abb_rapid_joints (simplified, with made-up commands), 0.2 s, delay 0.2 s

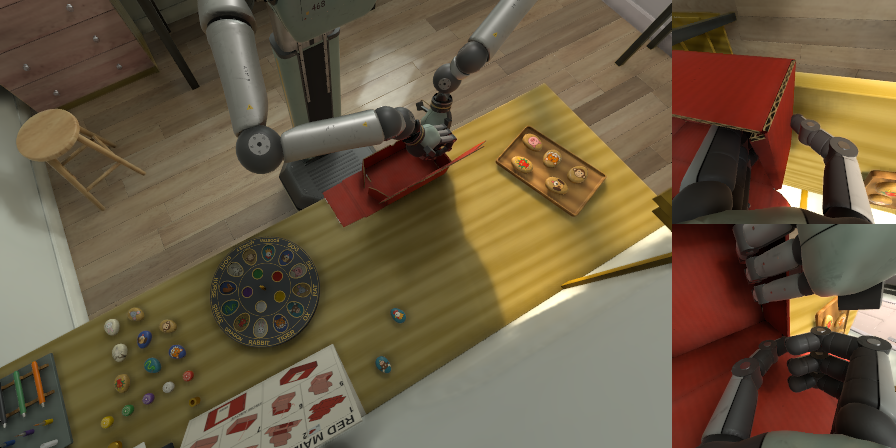R joints 69 21 -92 104 -43 -23 67, 475 137 115, 19 59 -78, -4 80 60, 0, tips 0 0 145, 23 11 108, 0 11 108, -23 11 109. L joints 81 52 -124 125 -33 -37 50, 419 172 27, 32 -21 -92, 9 98 -20, 5, tips 0 16 144, 23 -9 145, 0 -7 146, -23 -7 146. Torso joints 774. Base. Camera 804 -358 976, -31 13 -94, 49 87 -4
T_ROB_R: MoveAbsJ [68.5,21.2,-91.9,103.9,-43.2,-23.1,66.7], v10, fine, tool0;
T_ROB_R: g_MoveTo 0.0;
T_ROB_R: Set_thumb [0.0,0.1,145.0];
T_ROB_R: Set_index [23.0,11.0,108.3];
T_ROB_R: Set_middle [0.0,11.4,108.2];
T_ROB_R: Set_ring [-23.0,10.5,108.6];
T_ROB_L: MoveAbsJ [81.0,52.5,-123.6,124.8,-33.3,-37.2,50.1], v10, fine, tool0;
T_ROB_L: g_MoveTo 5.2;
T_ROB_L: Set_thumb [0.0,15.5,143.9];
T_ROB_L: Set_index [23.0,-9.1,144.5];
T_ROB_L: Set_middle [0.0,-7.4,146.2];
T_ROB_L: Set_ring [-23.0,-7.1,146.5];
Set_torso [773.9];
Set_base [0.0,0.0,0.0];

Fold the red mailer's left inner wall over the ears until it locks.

T_ROB_R: MoveAbsJ [67.0,15.5,-93.3,97.8,-41.0,-24.2,63.2], v150, fine, tool0;
T_ROB_R: g_MoveTo 0.6;
T_ROB_R: Set_thumb [0.0,0.2,145.0];
T_ROB_R: Set_index [23.0,10.9,108.6];
T_ROB_R: Set_middle [0.0,12.1,108.9];
T_ROB_R: Set_ring [-23.0,10.6,108.6];
T_ROB_L: MoveAbsJ [81.1,52.5,-123.6,124.9,-33.3,-37.2,50.1], v10, fine, tool0;
T_ROB_L: g_MoveTo 0.0;
T_ROB_L: Set_thumb [0.0,10.4,142.0];
T_ROB_L: Set_index [23.0,-7.7,143.8];
T_ROB_L: Set_middle [0.0,-2.2,144.1];
T_ROB_L: Set_ring [-23.0,-2.9,144.5];
Set_base [-0.1,0.0,0.0];
